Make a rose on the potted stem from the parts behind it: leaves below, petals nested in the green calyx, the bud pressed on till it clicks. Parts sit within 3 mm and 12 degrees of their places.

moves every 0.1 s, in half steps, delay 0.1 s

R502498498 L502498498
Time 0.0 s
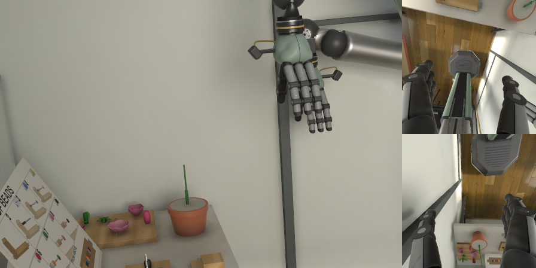C513 R561588629499600500524500403126t500425645i523574647m500574647r477574647e647556630 L541560556500600500476500597126t500576645i523426647m500426647r477426647e556464489

R502504496t500503500i500496500m500496500r500496500
R504510492t500507500i500493500m500493500r500493500
R504510492t500510500i500491500m500491500r500491500
Rt500510500i500490500m500490500r500490500
Rt500509499i500490499m500490499r500490499
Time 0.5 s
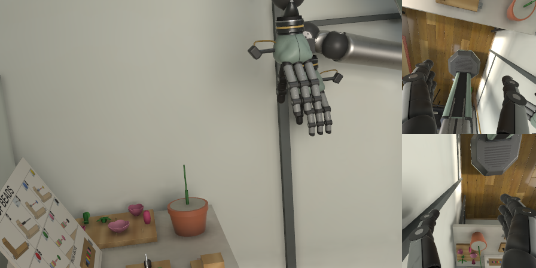C513 R561590627499600500524500403111t500434646i523563647m500563647r477563647e648555630 L541560556500600500476500597126t500576645i523426647m500426647r477426647e556464489

Rt500507499i500489499m500489499r500489499
Rt500506500i500490500m500490500r500490500
Rt500506500i500490500m500490500r500490500
Rt500507500i500489500m500489500r500489500
R504498498t500509500i500488500m500488500r500488500
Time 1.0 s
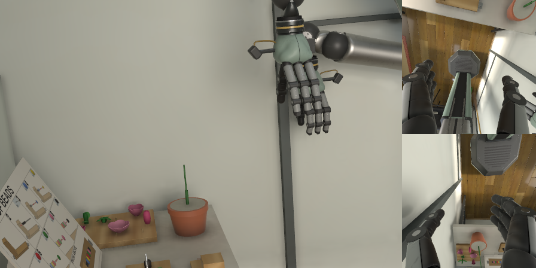C513 R561590628500600500524500403088t500443645i523549647m500549647r477549647e648555630 L541560556500600500476500597126t500576645i523426647m500426647r477426647e556464489

Rt500510500i500488500m500488500r500488500
Rt500510500i500488500m500488500r500488500
Rt500510500i500488500m500488500r500488500
Rt500510499i500488500m500488500r500488500
Rt500509500i500488500m500488500r500488500
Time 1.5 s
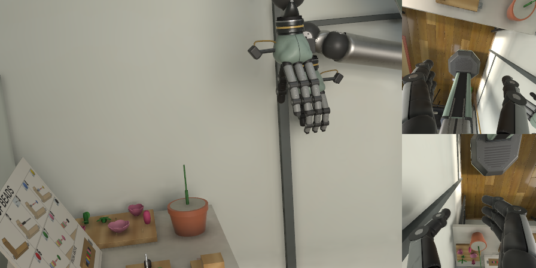C513 R561590627500600500524500403058t500455645i523531647m500531647r477531647e648555630 L541560556500600500476500597126t500576645i523426647m500426647r477426647e556464489

Rt500510500i500489500m500489500r500489500
Rt500511500i500495500m500495500r500495500 B502500499
Rt500512500i500496500m500496500r500496500 B507501497
Rt500512500 B515502494
Rt500512500 B523502491
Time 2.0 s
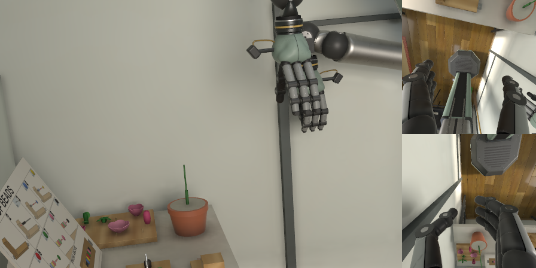C513 R560589627499600500523500403032t500470645i523520647m500520647r477520647e647555629 L539559556500600500477500597126t500576645i523426647m500426647r477426647e554464489

Rt500507498i500495499m500495499r500495499 B531503488
Rt500501500i500499500m500499500r500499500 L496502498 B538504485
Rt500502500 B543505483
Rt500507498i500498499m500498499r500498499 B547505481
Rt500516495i500493498m500493498r500493498 B552505479
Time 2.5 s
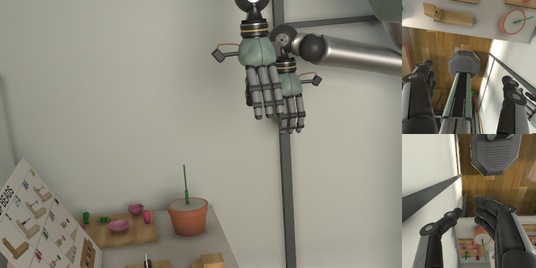C513 R544590625500600500518500402021t500478645i523517646m500517646r477517646e633555623 L519560555500600500482500598126t500576645i523426647m500426647r477426647e533464487

Rt500501500i500501500m500501500r500501500 B555505478
B557505478
B559505477
B558505476
B557505477
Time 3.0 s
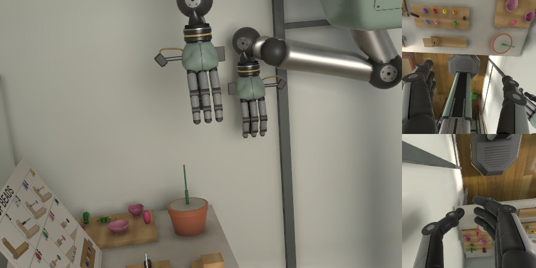C513 R519590624500600500509500400018t500482644i523517646m500517646r477517646e609555615 L489560557500600500491500600126t500576645i523426647m500426647r477426647e498464488

B555505478
B552505479
B548505481
B542504483
B536504485
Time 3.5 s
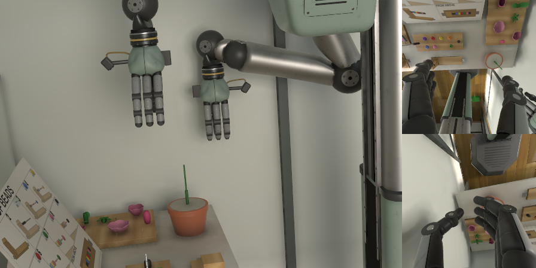C513 R497590625500600500501500400019t500481644i523517646m500517646r477517646e585555608 L461560560500600500499500600126t500576645i523426647m500426647r477426647e463464491

B530503488
B523502491
B515502494
B507501497
hold
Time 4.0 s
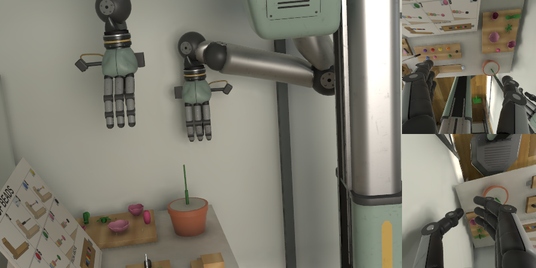C513 R487590626500600500497500400019t500481644i523517646m500517646r477517646e572555605 L448560563500600500503500600126t500576645i523426647m500426647r477426647e446464494

hold
hold
hold
hold
R488502497 L500500494
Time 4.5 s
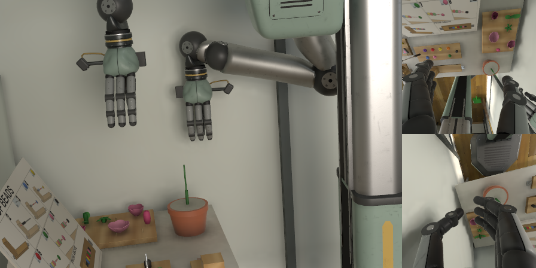C513 R487589626499600500497500400019t500481644i523517646m500517646r477517646e572555606 L449560563500600500503500600126t500576645i523426647m500426647r477426647e445464494

R476504495 L505498490e502486496
R456510493500498500500 L509498483e503478490
R434516490 L511496477e503478484
R415522489498496500500 L512498469e505474482
R401526486498496500500 L510500463e506470474
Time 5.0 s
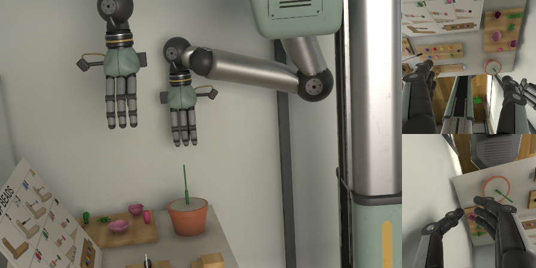C513 R472594625500600499499499400019t500481644i523517646m500517646r477517646e557561609 L451560558500600500503500600126t500576645i523426647m500426647r477426647e446458491

R397526486498494502500 L513498459e504480468
R399524486498494502500 L517498457e502492462
R399524486498494502500 L519498451
R401524488498494500500 L519498449
R401526486498494500500 L519498449
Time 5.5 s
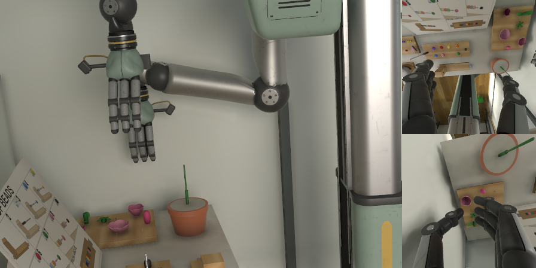C513 R443601621501600497505497400019t500481644i523517646m500517646r477517646e530563610 L454560546500600500503500600126t500576645i523426647m500426647r477426647e447455480

R401530486498494502500 L519498449
R403534486498494502500 L517498451
R409538488498494502500 L517500451
R418544491498494502500 L519500453
R428548492498496502500 L519498455
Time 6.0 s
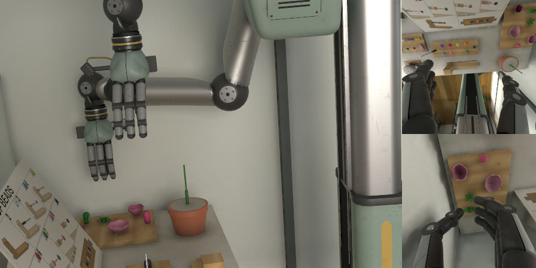C513 R418611619502600495510495401019t500481644i523517646m500517646r477517646e509560608 L458560533500600500503500600126t500576645i523426647m500426647r477426647e449455469

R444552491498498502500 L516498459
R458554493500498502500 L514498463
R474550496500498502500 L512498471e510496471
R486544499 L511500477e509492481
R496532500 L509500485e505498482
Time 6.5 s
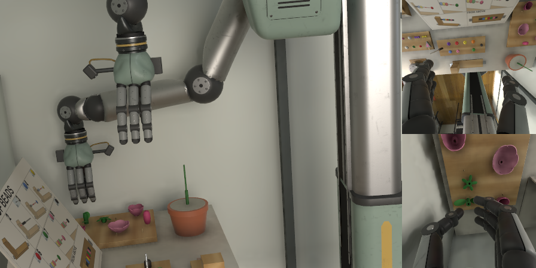C513 R405626617502600494512494401019t500481644i523517646m500517646r477517646e493553606 L461560523500600500503500600126t500576645i523426647m500426647r477426647e452454458

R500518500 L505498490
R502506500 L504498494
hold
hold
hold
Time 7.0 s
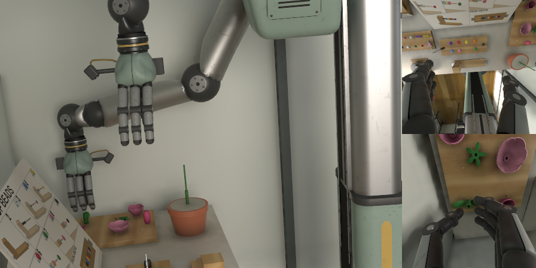C513 R404629617501600494512494401019t500481644i523517646m500517646r477517646e492553606 L462560521500600500503500600126t500576645i523426647m500426647r477426647e453455457

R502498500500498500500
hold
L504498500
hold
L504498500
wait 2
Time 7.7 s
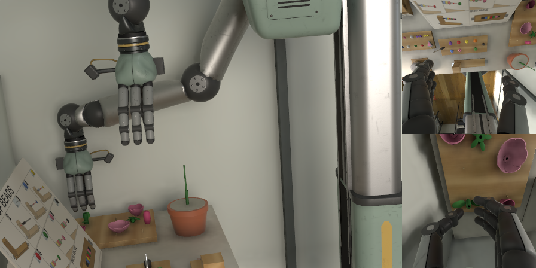C513 R404629617501600494513494401019t500481644i523517646m500517646r477517646e492552606 L462560521500600500503500600126t500576645i523426647m500426647r477426647e453454457

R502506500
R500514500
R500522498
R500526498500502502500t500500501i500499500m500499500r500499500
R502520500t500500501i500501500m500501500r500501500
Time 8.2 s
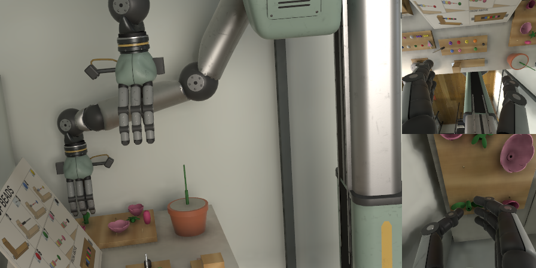C513 R404633617501600494513494401019t500481644i523517646m500517646r477517646e491552607 L462560521500600500503500600126t500576645i523426647m500426647r477426647e453454457

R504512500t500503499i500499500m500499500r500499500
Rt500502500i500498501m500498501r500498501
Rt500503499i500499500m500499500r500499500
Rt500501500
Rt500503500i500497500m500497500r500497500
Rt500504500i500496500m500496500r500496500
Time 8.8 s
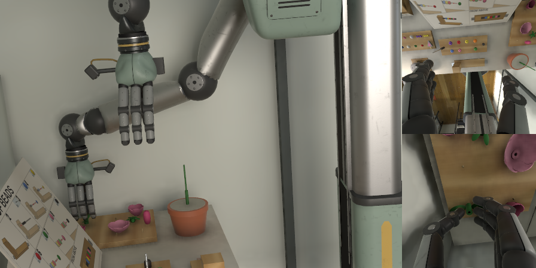C513 R404635617501600494512494401015t500483644i523516646m500516646r477516646e490551607 L462560521500600500503500600126t500576645i523426647m500426647r477426647e453454457

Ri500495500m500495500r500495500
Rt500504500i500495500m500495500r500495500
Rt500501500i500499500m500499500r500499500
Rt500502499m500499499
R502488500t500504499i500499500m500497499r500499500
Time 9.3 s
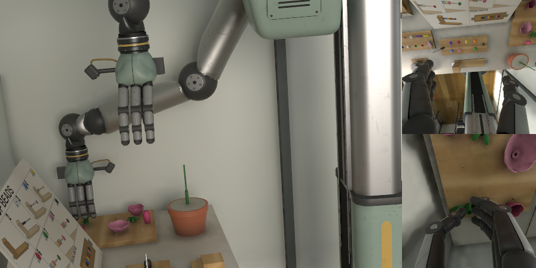C513 R404635617501600494512494401010t500486645i523511647m500513647r477511647e490551607 L462560521500600500503500600126t500576645i523426647m500426647r477426647e453454457

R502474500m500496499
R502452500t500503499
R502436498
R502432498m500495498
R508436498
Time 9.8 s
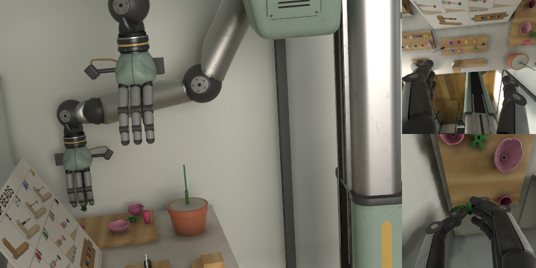C513 R404622616500600494512494401009t500487645i523510647m500513647r477510647e494553606 L462560521500600500503500600126t500576645i523426647m500426647r477426647e453454457

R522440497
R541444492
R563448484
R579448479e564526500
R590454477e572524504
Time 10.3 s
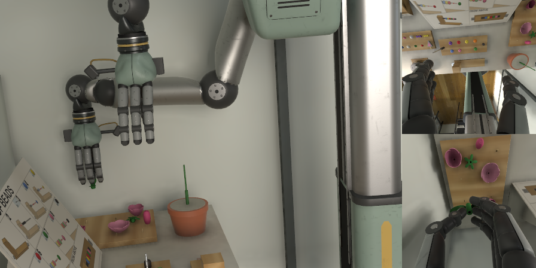C513 R415609614500600494512494401008t500487645i523510647m500513647r477510647e503558606 L462560521500600500503500600126t500576645i523426647m500426647r477426647e453454457

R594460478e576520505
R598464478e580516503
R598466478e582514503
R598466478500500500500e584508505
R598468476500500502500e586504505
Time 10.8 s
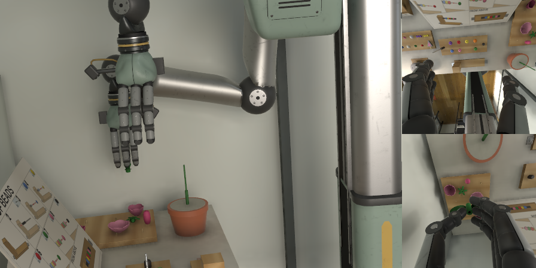C513 R441598607500600494512494401008t500487645i523510647m500513647r477510647e526563607 L462560521500600500503500600126t500576645i523426647m500426647r477426647e453455457

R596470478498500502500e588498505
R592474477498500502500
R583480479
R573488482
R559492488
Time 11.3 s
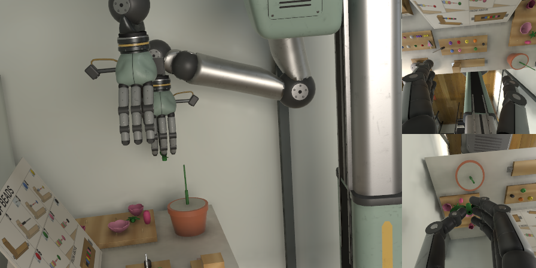C513 R467591601497600494512494401008t500487645i523510647m500513647r477510647e555561609 L462559521500600500503500600126t500576645i523426647m500426647r477426647e453455457

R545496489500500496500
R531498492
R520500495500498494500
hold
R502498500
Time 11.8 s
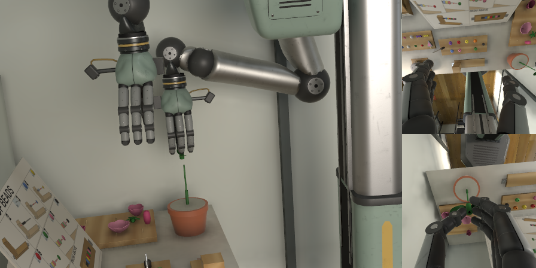C513 R475590599501600494513494401008t500487645i523510647m500513647r477510647e560560610 L462560521500600500503500600126t500576645i523426647m500426647r477426647e453455457

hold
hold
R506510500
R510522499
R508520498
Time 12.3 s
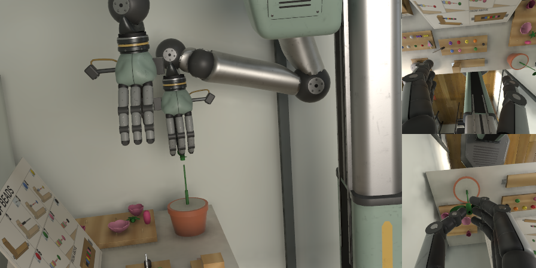C513 R475593599501600494513494401008t500487645i523510647m500513647r477510647e562559610 L462560521500600500503500600126t500576645i523426647m500426647r477426647e453455457

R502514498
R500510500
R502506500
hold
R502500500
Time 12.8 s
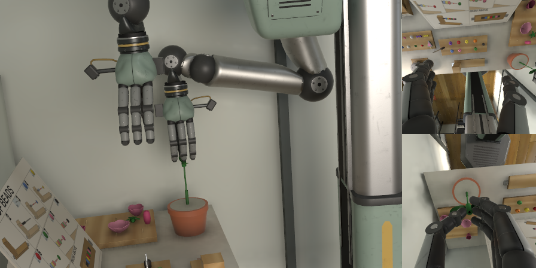C513 R476595599501600494513494401008t500487645i523510647m500513647r477510647e562559609 L462560521500600500503500600126t500576645i523426647m500426647r477426647e453455457

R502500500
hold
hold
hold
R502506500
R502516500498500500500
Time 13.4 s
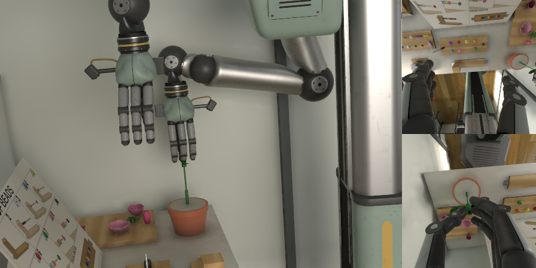C513 R475596599501600494513494401008t500487645i523510647m500513647r477510647e563559609 L462560521500600500503500600126t500576645i523426647m500426647r477426647e453455457

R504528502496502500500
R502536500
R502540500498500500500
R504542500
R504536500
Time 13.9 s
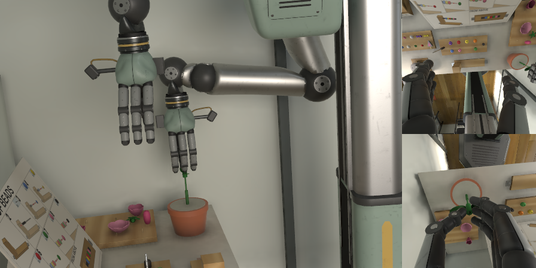C513 R475604599501600492512491401008t500487645i523510647m500513647r477510647e564558605 L462560521500600500503500600126t500576645i523426647m500426647r477426647e453455457

R504528500m500497499
R502518500t500501500m500499500
R502510498t500499500m500501500
R502504498i500501500r500501500
Ri500502500m500502500r500502500
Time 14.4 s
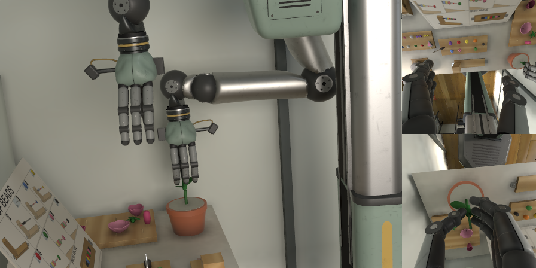C513 R476611599501600491512491401009t500485645i523510647m500512647r477510647e565558602 L462560521500600500503500600126t500576645i523426647m500426647r477426647e453455457

Rt500500499m500502500
Rt500498499i500504500m500504500r500504500
Rt500498499i500504500r500504500
Rt500499499
Rt500500499
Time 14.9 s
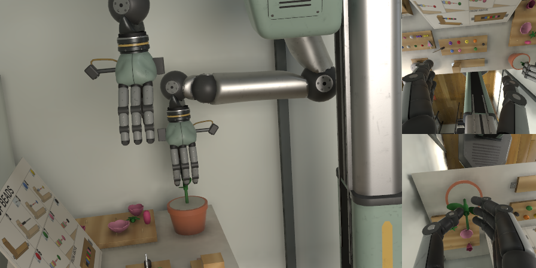C513 R476611599501600491512491401019t500480645i523514647m500517647r477514647e565558602 L462560521500600500503500600126t500576645i523426647m500426647r477426647e453455457

R502498500
Rt500503499
hold
Rt500504499
Rt500505499
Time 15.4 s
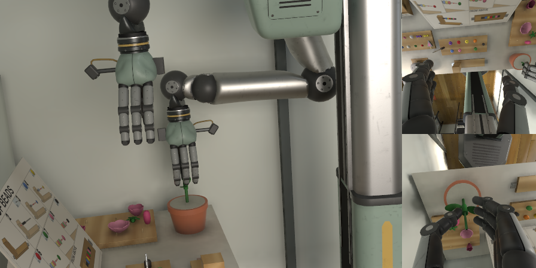C513 R476611599501600491512491401021t500478645i523515647m500517647r477515647e565558602 L462560521500600500503500600126t500576645i523426647m500426647r477426647e453455457

hold
Rt500505499
hold
Rt500504499
hold
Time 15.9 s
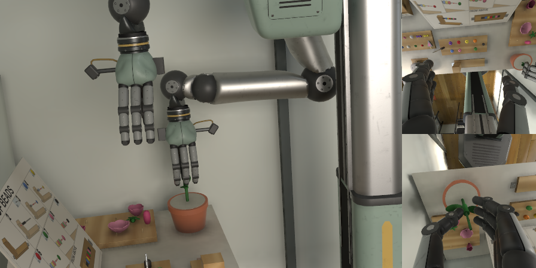C513 R476611599501600492512491401018t500481644i523515647m500517647r477515647e565558603 L462560521500600500503500600126t500576645i523426647m500426647r477426647e453455457

R502500498
Rt500502500
hold
hold
Rt500501500
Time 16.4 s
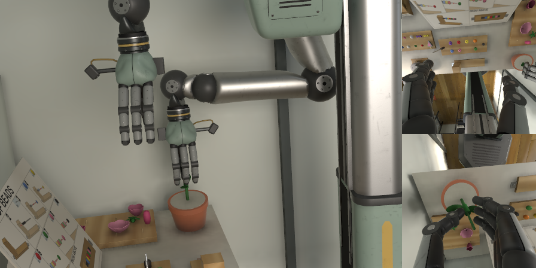C513 R476611599501600492512492401016t500483644i523515647m500517647r477515647e565558603 L462560521500600500503500600126t500576645i523426647m500426647r477426647e453455457

Rt500500501
hold
Rt500499501
hold
Rt500498501
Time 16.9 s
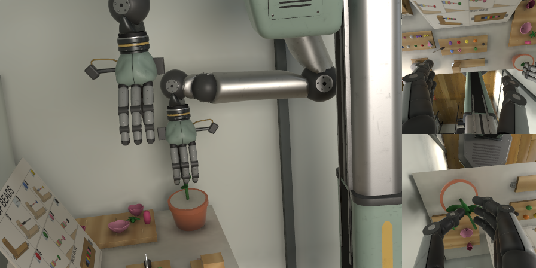C513 R476610599501600492512492401016t500483644i523515647m500517647r477515647e565558603 L462560521500600500503500600126t500576645i523426647m500426647r477426647e453455457

hold
Rt500497501
hold
hold
Rt500498501
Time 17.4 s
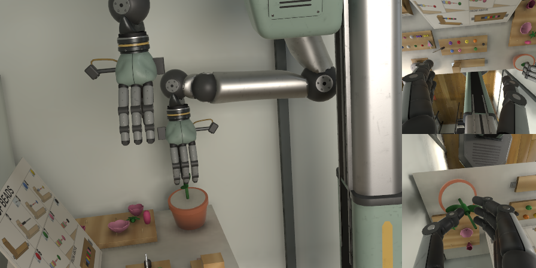C513 R476610599501600492512492401018t500482644i523515647m500517647r477515647e565558603 L462560521500600500503500600126t500576645i523426647m500426647r477426647e453455457

Rt500498501
hold
hold
hold
hold
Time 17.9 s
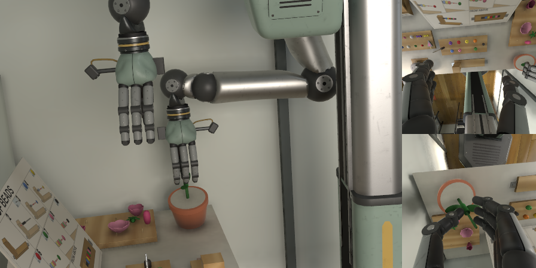C513 R476610599501600492512492401018t500481644i523515647m500517647r477515647e565558603 L462560521500600500503500600126t500576645i523426647m500426647r477426647e453455457

hold
hold
hold
Rt500497502
hold
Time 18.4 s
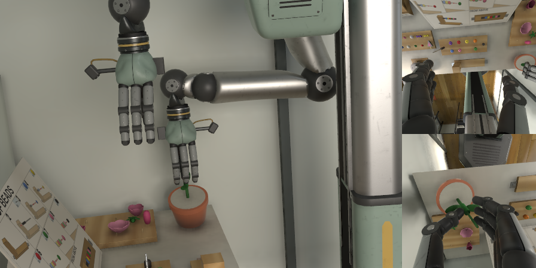C513 R475610599501600492513492401018t500482644i523515647m500517647r477515647e565558603 L462560521500600500503500600126t500576645i523426647m500426647r477426647e453455457

hold
hold
hold
hold
hold
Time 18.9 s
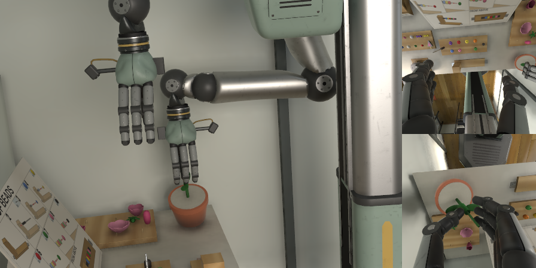C513 R475610599501600492513492401018t500482645i523515647m500517647r477515647e565558603 L462560521500600500503500600126t500576645i523426647m500426647r477426647e453455457

Rt500496501
hold
hold
hold
hold
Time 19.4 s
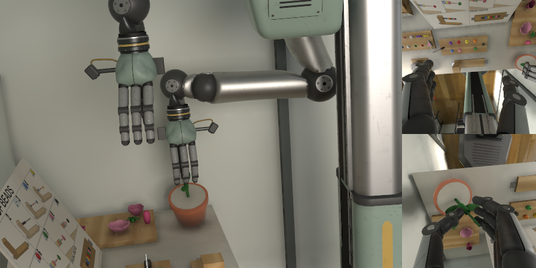C513 R475610599501600492513492401018t500481645i523515647m500517647r477515647e565558603 L462560521500600500503500600126t500576645i523426647m500426647r477426647e453455457

hold
hold
hold
hold
hold
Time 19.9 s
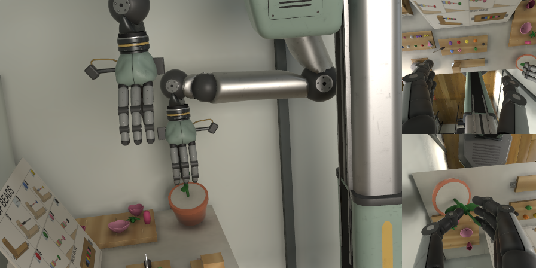C513 R475610599501600492513492401019t500481645i523515647m500517647r477515647e565558603 L462560521500600500503500600126t500576645i523426647m500426647r477426647e453455457

hold
hold
Rt500498501
hold
hold
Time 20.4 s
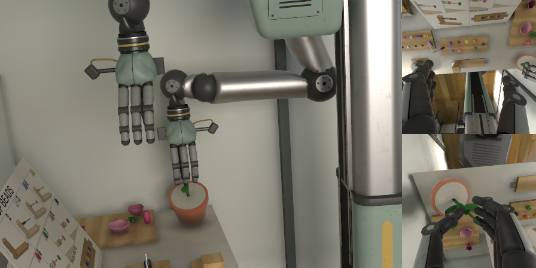C513 R476610599501600492513492401019t500480645i523515647m500517647r477515647e565558603 L462560521500600500503500600126t500576645i523426647m500426647r477426647e453455457

hold
Rt500499501
hold
hold
hold
